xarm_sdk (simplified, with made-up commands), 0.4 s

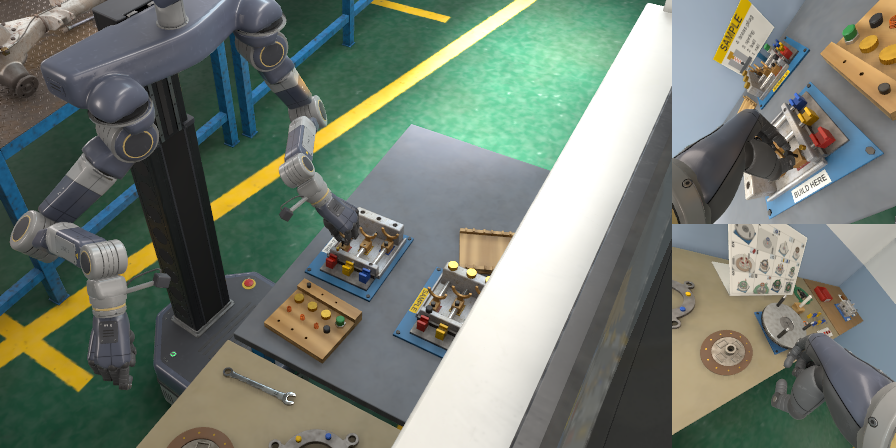R 356 -521 222, 0 0 -100, 67 -75 0, 10, tips 18 29 106, 18 65 108, 6 43 74, -10 40 66, -21 39 59. L 386 126 65, -1 21 -98, -100 -7 0, 2, tips 15 -33 124, 16 -56 126, 6 -44 74, -10 -40 66, -21 -39 60. Base. Camera 1122 -849 1358, -43 55 -71, 80 60 -2
right.set_servo_cartesian([356.0, -521.3, 222.1, -179.9, -0.2, 41.7])
right.set_gripper_position(90)
right.move_thumb(17.6, 29.0, 106.3)
right.move_index(17.7, 65.1, 108.2)
right.move_middle(6.3, 43.2, 73.8)
right.move_ring(-9.6, 40.3, 65.5)
right.move_little(-21.3, 39.2, 59.2)
left.set_servo_cartesian([385.8, 125.6, 64.7, -179.9, 12.1, -86.0])
left.set_gripper_position(14)
left.move_thumb(15.2, -33.1, 124.5)
left.move_index(15.9, -55.9, 126.4)
left.move_middle(5.9, -43.5, 74.1)
left.move_ring(-9.5, -40.1, 65.5)
left.move_little(-21.2, -38.5, 59.8)
base.move(0.0, 0.0, 0.0)

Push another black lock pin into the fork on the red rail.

right.set_servo_cartesian([355.9, -521.2, 222.2, -180.0, -0.2, 41.7])
right.set_gripper_position(92)
right.move_thumb(17.6, 29.1, 106.3)
right.move_index(17.8, 65.0, 108.1)
right.move_middle(6.2, 43.4, 73.4)
right.move_ring(-9.6, 40.4, 65.5)
right.move_little(-20.6, 38.8, 59.3)
left.set_servo_cartesian([383.8, 125.2, 64.9, -180.0, 12.1, -86.0])
left.set_gripper_position(5)
left.move_thumb(16.2, -45.9, 120.4)
left.move_index(18.2, -44.3, 121.4)
left.move_middle(6.0, -43.6, 68.8)
left.move_ring(-10.5, -40.6, 60.7)
left.move_little(-20.2, -40.1, 55.0)
base.move(0.0, 0.1, 0.0)
